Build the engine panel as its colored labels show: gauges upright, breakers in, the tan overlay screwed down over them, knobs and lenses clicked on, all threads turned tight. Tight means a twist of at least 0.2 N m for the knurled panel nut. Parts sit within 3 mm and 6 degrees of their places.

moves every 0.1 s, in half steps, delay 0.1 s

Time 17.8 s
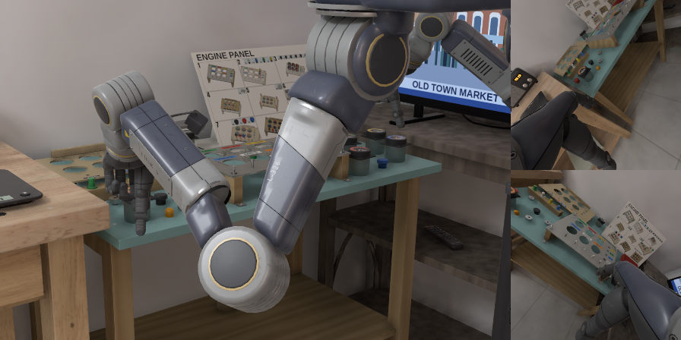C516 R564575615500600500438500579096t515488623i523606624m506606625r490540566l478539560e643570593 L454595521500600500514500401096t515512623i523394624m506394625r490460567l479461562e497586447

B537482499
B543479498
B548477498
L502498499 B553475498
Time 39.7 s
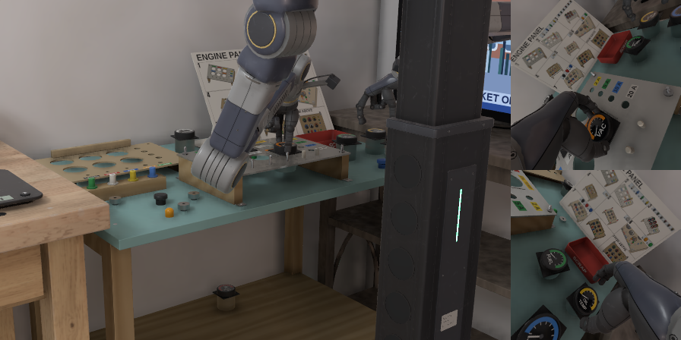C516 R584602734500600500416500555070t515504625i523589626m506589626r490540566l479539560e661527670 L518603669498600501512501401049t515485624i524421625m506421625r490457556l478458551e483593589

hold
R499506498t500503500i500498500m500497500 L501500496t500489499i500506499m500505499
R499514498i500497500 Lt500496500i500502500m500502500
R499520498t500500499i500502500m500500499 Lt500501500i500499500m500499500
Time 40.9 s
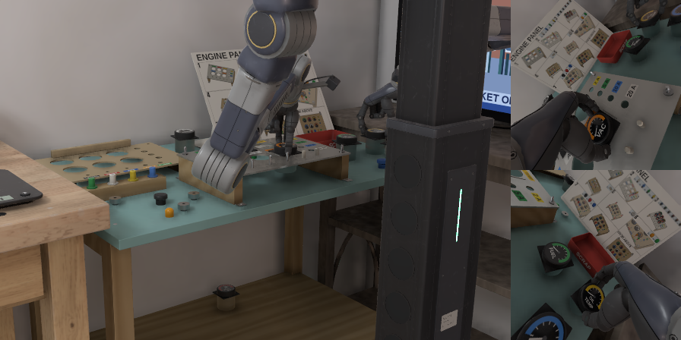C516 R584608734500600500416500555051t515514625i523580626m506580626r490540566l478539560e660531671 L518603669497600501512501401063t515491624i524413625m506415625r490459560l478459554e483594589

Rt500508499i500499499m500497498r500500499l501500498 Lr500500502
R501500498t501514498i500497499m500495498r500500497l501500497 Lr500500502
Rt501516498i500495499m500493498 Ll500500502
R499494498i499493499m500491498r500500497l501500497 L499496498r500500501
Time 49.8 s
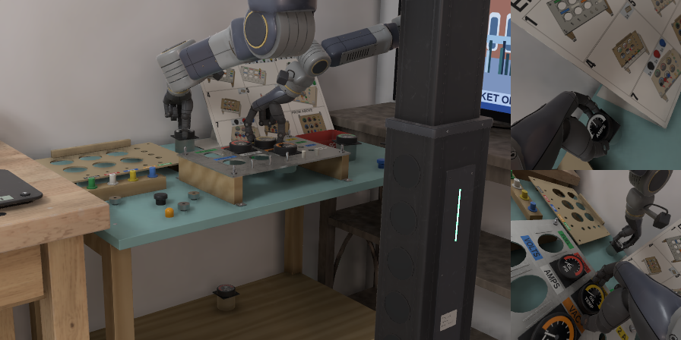C516 R507603685499600499413500549062t515508624i524585626m506585625r490541566l479539560e600537709 L452608728500600500512500401049t515485624i524420625m506420625r490458556l478459552e463549625

hold
R501482498e499484502 L502478493
R504468499t500496500i500504500m500504500e501472504 L505458486502500499500
R515462502 L512440468504498501500e457484464
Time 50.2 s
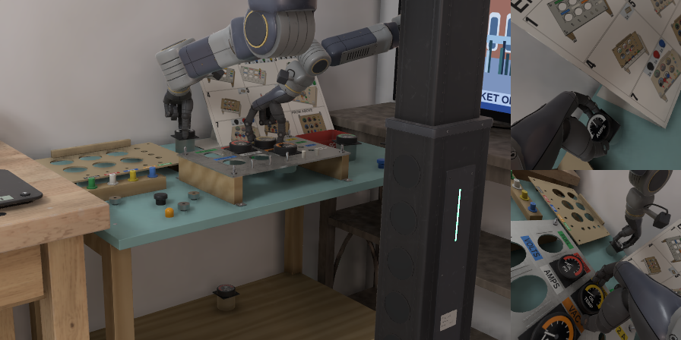C516 R507603685499600498413500549062t515508624i524585626m506585625r490541566l479539560e600536709 L453608728500600500512500401050t515485624i524420625m506420625r490457556l478458551e462549624

R531462506 L520436445502498501500e445484445
R558472515500502500500 L528442422503498503500e444492430
R581482523 L535452407503496503500e447498421
R592490526500502500500 L542462403504496501500e457504420
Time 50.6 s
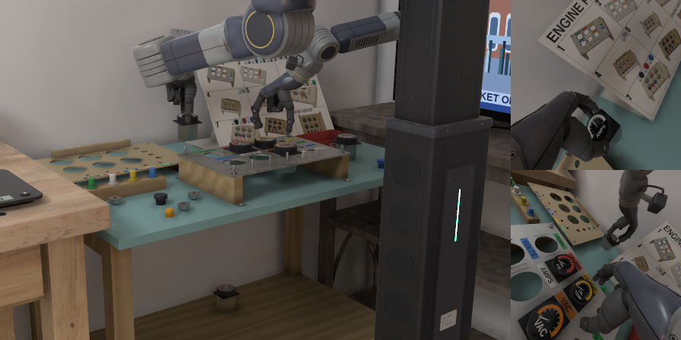C516 R514594687499600499413500549070t515505624i524589626m506589625r490541566l479539560e609529709 L456595717498600502513503401050t515485624i524420625m506420625r490457556l478458551e450546612

R597498529 L544468403504496501500e467506426
R597502529502502499500 L546470402503494503500
R595504530 L549470406503494503500
R595502530499502498500e591456429 L557470412502496501500e489508451
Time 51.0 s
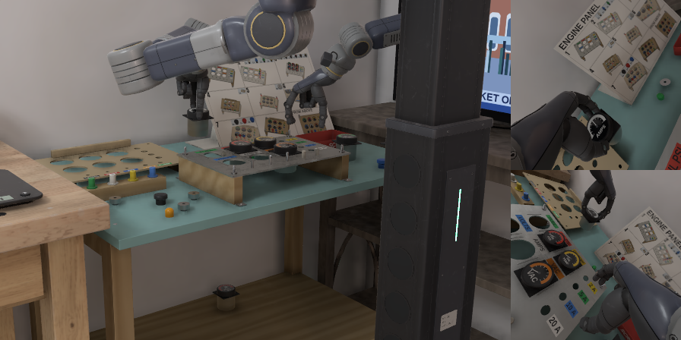C516 R535593694499600499414499550070t515504624i524589626m506589625r490541566l479539560e634524699 L465587696496600506517507402050t515485624i524420625m506420625r490457556l478458551e442547594

R598502531499504498500e576442423 L564472414503496503500e492500463
R598504531e561434421 L569472419505496503500e496498476
R597504529500502500500e545432423 L574470424505496503500e498500494
R597502529499504498500e539450423 L580472428503494503500e502498516
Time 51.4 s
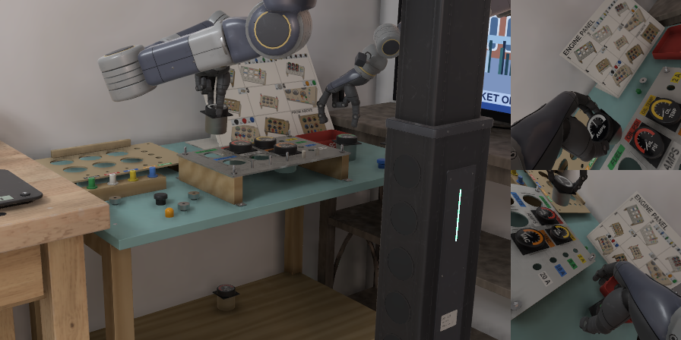C516 R557594701499600499414500552070t515504624i524589626m506589625r490541566l479539560e652512681 L479581677493599510521511403050t515485624i524420625m506420625r490457556l478458551e440548585

R598502531501504498500e542482420 L581476434502496501500e507498533
R596506532e540504420 L581490438502496501500e512504544
R593510528e536518428 L575508442503496503500e518512551
R581514523500500500500e524516446 L558532455e518520536
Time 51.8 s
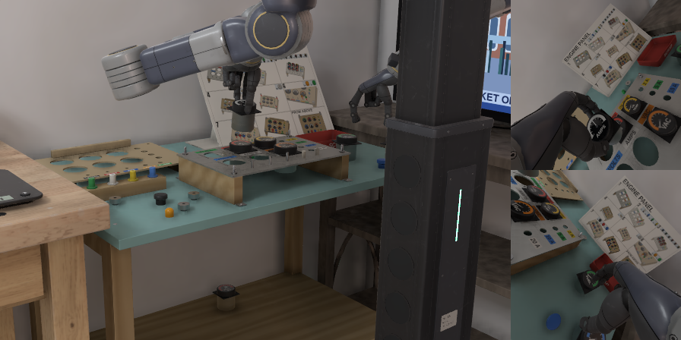C516 R578595708500600500416500554070t515504624i524589626m506589625r490541566l479539560e661506663 L496577663491599513524514404050t515485624i524420625m506420625r490457556l478458551e441549591

R565520519e506494476 L537550469501498502500e515526517
R545524513e499490496 L518552483e509524502
R522524506501500498500e499502504 L506540492t502485498e504518493
R508514500e499506504 L501522496e502508493
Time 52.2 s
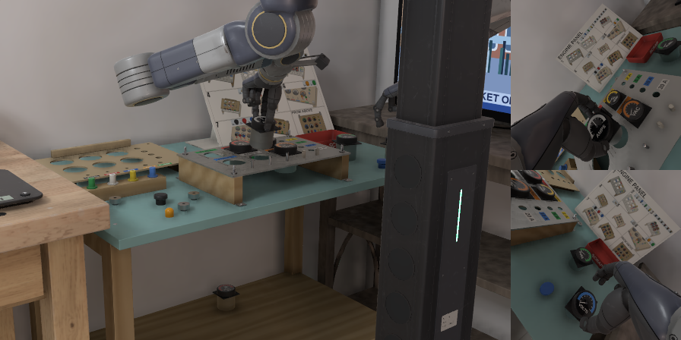C516 R593599713499600500416500555070t515504624i524589626m506589625r490541566l479539560e664508656 L505585656489598514525516405050t515485624i524420625m506420625r490457556l478458551e445554595

Re499502502
L501498498502500499500
hold
hold
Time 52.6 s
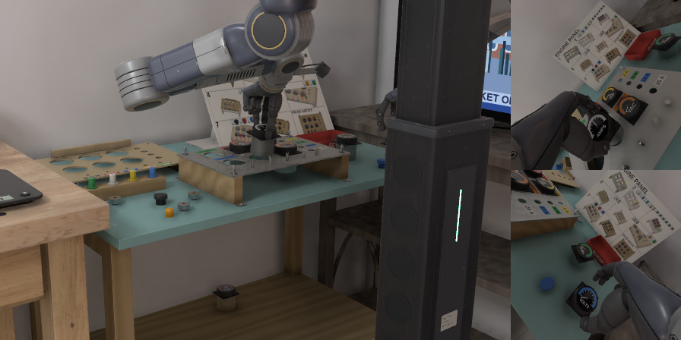C516 R595602713500600500416500555070t515504624i524589626m506589625r490541566l479539560e665509656 L506589655489598514525516405050t516485625i524420625m506420625r490457556l478458551e445555595

hold
hold
L498498499
hold
hold
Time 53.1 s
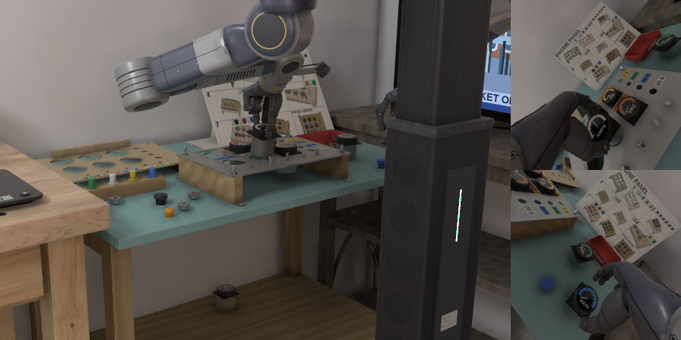C516 R595602713500600500416500555070t515504624i524589626m506589625r490541566l479539560e665509656 L505589656490598514525516405050t516485625i524420625m506420625r490457556l478458551e445555594

hold
L499502496
L497506497499502502500
L498508499497504503500
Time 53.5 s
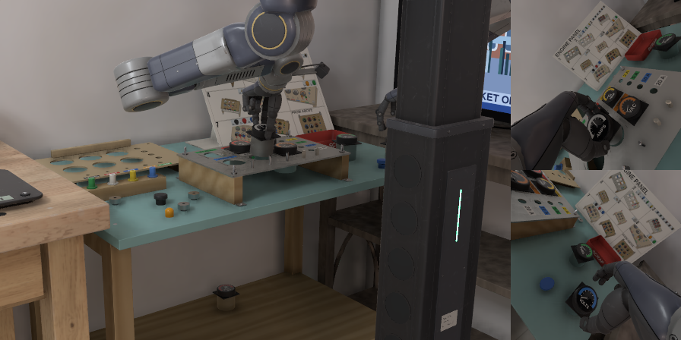C516 R595602713500600500416500555070t515504624i524589626m506589625r490541566l479539560e665509656 L505590656489598514525516405050t516485625i524420625m506420625r490457556l478458551e445555594

L499510498
L501510496500502500500t500485498m501507499
L499508498498502499500
L498506501497500497500
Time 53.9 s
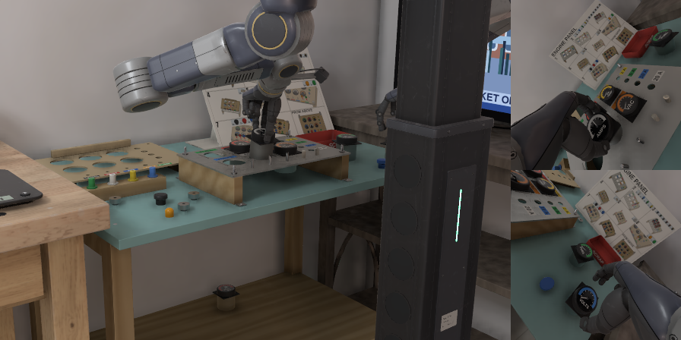C516 R595602713500600500416500555070t515504624i524589626m506589625r490541566l479539560e665509656 L505592656489599513523515404050t516485625i524420625m506420625r490457556l478458551e444555593

L496506501495500495500
L495508504492500494500
L495508504492500494500
L495508504492500494500e496494495
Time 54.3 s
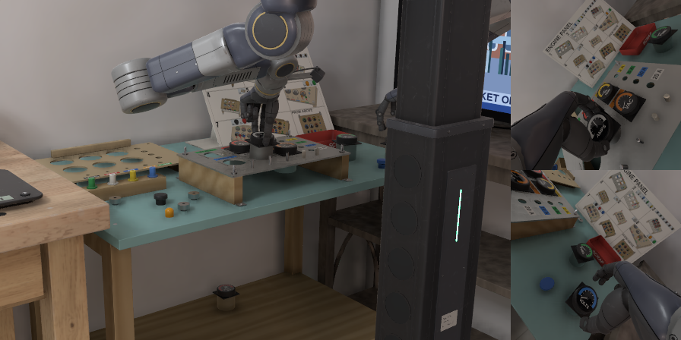C516 R595602713500600500416500555070t515504624i524589626m506589625r490541566l479539560e665509656 L504594656492599508523510403050t516485625i524420625m507420625r490457556l478458551e444555592

L497508503492500494500e497492497
R499500498 L496508501492500494500
L496508501494500493500
L496508501495500495500
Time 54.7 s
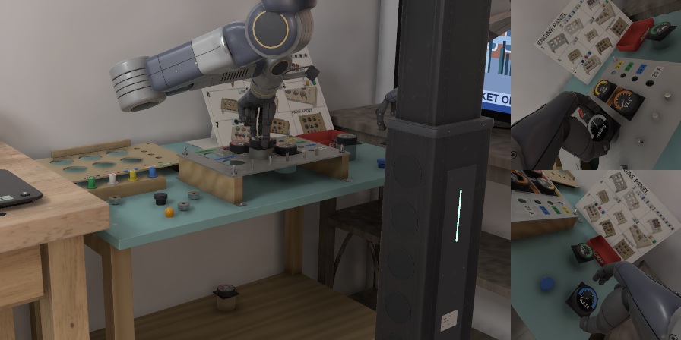C516 R595602713500600500416500555070t515504624i524589626m506589625r490541566l479539560e665508656 L504596657497600502523502403050t516485625i524420625m507420625r490457556l478458551e444554591

L498508501
L499508498
L501510498500500500500
L501510498
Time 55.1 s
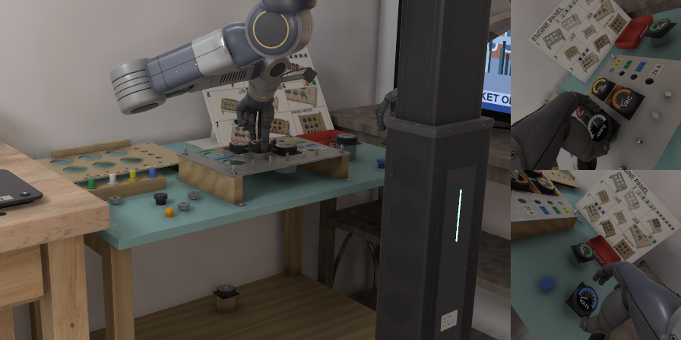C516 R594602714500600500416500555070t515504624i524589626m506589625r490541566l479539560e665508656 L503599658499600499523499403050t516485625i524420625m507420625r490457556l478458551e444555590

L499510496
L499510496
L499508498
L499508498
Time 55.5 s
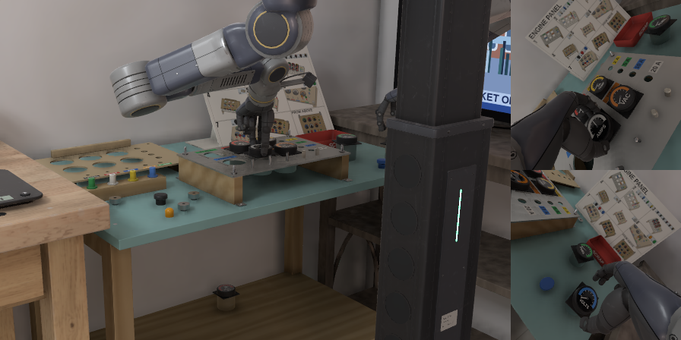C516 R594602714500600500416500555070t515504624i524589626m506589625r490541566l479539560e665508656 L503601658499600499523499403050t516485625i524420625m507420625r490457556l478458551e444556589

L499508498
L501506498
hold
hold
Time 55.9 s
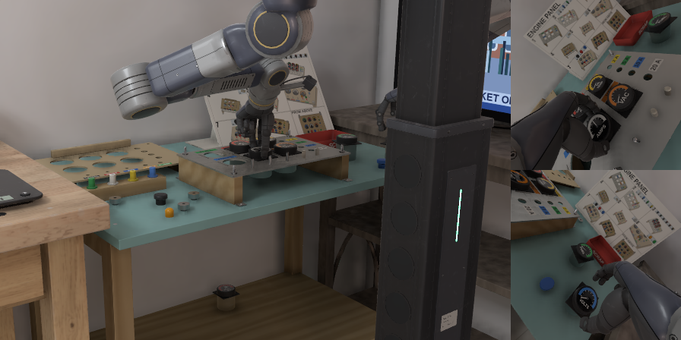C516 R595602713500600500416500555070t515504624i524589626m506589625r490541566l479539560e665508656 L503603658499600499524499403050t516485625i524420625m507420625r490457556l478458551e444557588

R499506496t500501500i500501500 L499502496t500490499i499505500m500505499
R499514496t500506500i500499500m500498500l500500499 Lt500498500i500501500m500501500
R499518498t500503500i500498500m500497500l500501500 Lt500501500i500499500m500499500
R499520498t500503500i500499500m500498500l500501500 Lt500502500i500498500m500498500
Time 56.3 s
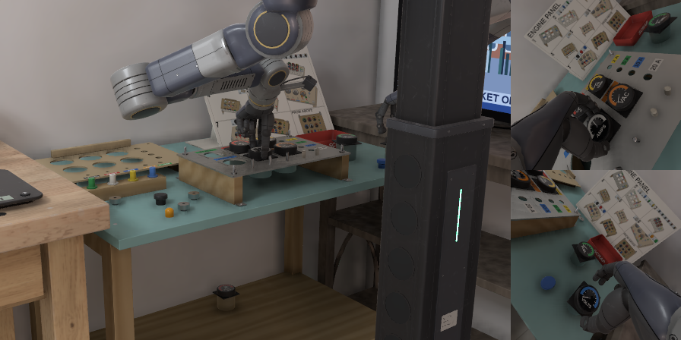C516 R594604713500600500416500555066t515507624i524589626m506588625r490541566l479539559e665509657 L503603658499600499523500403051t516486625i524420626m507420626r490457556l478458551e444557588

R499518498t500508500i500496500m500495500r500500498l500500498 Lt500503500i500496500m500496500
R499512496t500504500i500494500m500495500r500499500l500499500 Lt500506500i500494500m500495500r500501501l500500501
R499506498t500511500i500489500m500488500 Lt500505500r500502504l500502503
R499504498t500509500i500489500m500488500 Li499494500m500498500l501502505
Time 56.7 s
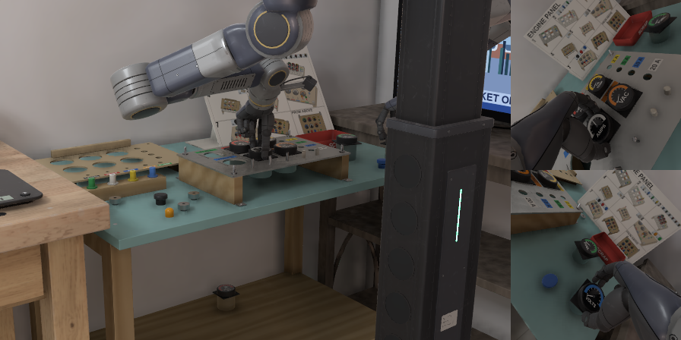C516 R594608713500600500416500555055t515513624i524583626m506583625r490540565l479539559e665512658 L503603658499600499523500403059t516490625i524416625m507416625r490457556l478458551e444557588

Rt500501500i500496500m500499500 Lr500502506l500501503
R501500498t500505499i500500499m500499498l500501499 Li499500500r500500504l501502503
Rt500512498i499498499m500497498r500500497l501501498 Lt499500500i500502500r500500504l501502503
Rt501515498i499496499m500494498l501501497 Li500503500m499499500r500500502l501501504
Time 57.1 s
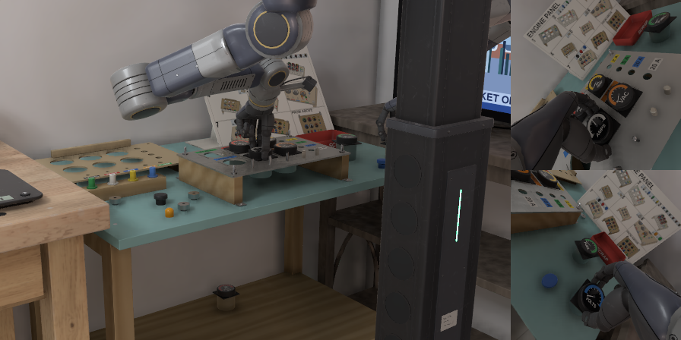C516 R594608713500600500416500555052t515513625i524580626m506580626r490540566l478539559e665512659 L503603658499600499523499403064t516492625i523412625m507415625r490459562l478460555e444557588

Ri499495500m500493499r500500497 Lr500500502
Rt501514498i499492500m500491499r500500497l500500498 Lr500500502
Rr500500497l500500498
Rt500514498r500500497l500500498e503512495 Lr500501501
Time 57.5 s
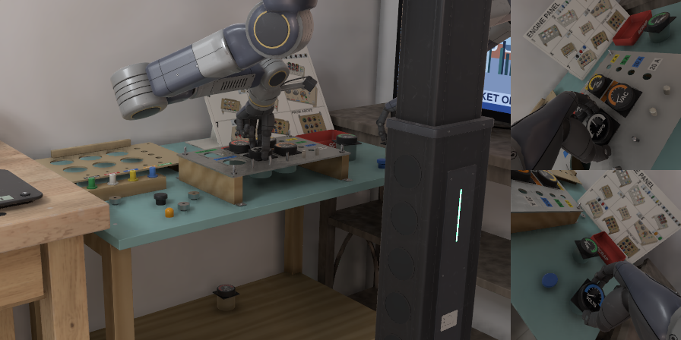C516 R594608713500600500416500555050t516516624i524580625m506580625r490540562l479540556e665512659 L503603658499600499523499403063t515492625i523414625m506415625r490459565l479461559e444557588

Rr500500497l500501498e506522490
hold
Rr500501498l500501498
hold
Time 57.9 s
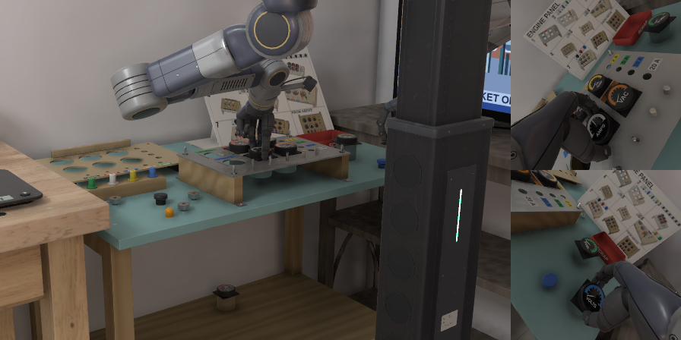C516 R595608713500600500416500555050t515515624i524579626m506580625r490540559l479541553e666515657 L503603658499600499523499403063t515492625i523415625m506415625r490460566l479461559e444558588

hold
Rt501515498r499501499l500501498
Re496492507
Re492480515
R498496499r500502499e492474515
R495482504e489474513
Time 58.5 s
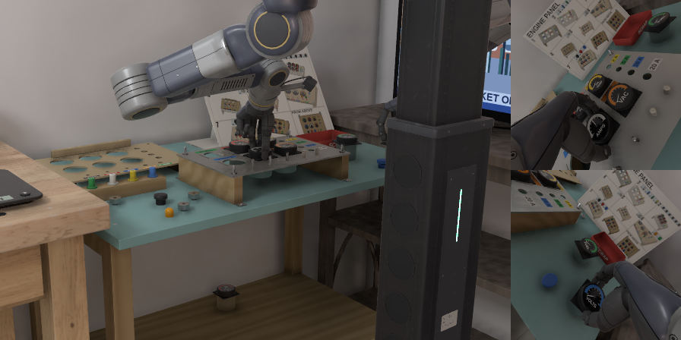C516 R594608713500600500416500555050t515515624i524579626m506580625r490541557l478542551e665513658 L503603658499600499523499403063t515492625i523415625m506415625r490460566l479461559e444557588

R489464513e489472511
R478448527500502500500e489474513
R468438534e488484518
R461440533500502500500e491492519
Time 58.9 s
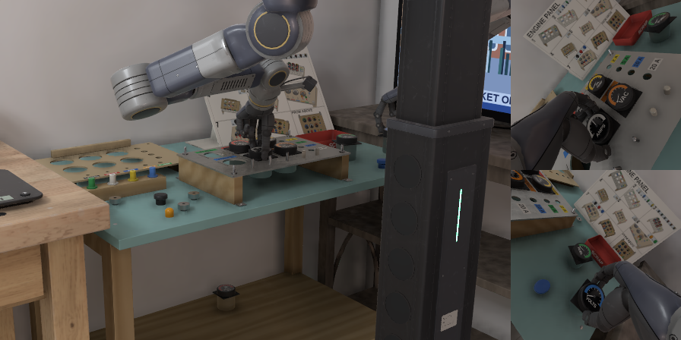C516 R592601717500600500417500555050t515515624i524580626m506580625r490543556l478542550e662507661 L503603658499600499523499403063t515492625i523415625m506415625r490460566l479461559e444558588

R458446528e490500524
R447454519500504500500e486500531
R436462507e481500538
R427470497501502502500e477502544
